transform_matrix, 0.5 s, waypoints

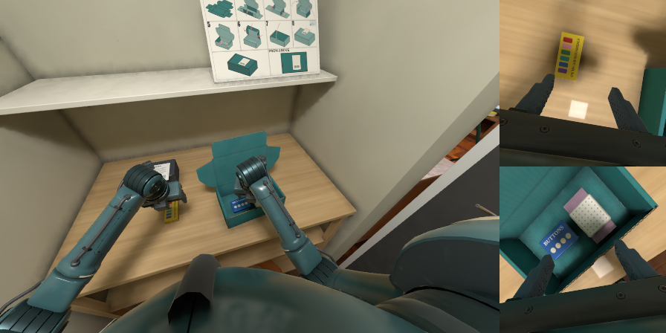R 462 -119 117, 31 -12 -94, -37 -93 0, 87. L 499 164 126, 37 3 -93, 5 -100 -1, 78. Base. Head -14 43. Camera 110 -20 608, 71 -17 -68, -24 -97 0
right matrix: 0.876 -0.368 0.312 0.462 -0.346 -0.930 -0.123 -0.119 0.336 -0.001 -0.942 0.117; gripper: 0.087
left matrix: 0.927 0.053 0.371 0.499 0.044 -0.999 0.032 0.164 0.372 -0.013 -0.928 0.126; gripper: 0.078
base: 0.000 0.000 0.000
head: -0.239 0.751

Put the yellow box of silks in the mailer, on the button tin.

right matrix: 0.876 -0.367 0.313 0.463 -0.346 -0.930 -0.121 -0.119 0.336 -0.002 -0.942 0.117
left matrix: 0.938 0.053 0.344 0.551 0.047 -0.999 0.026 0.204 0.345 -0.009 -0.939 0.076
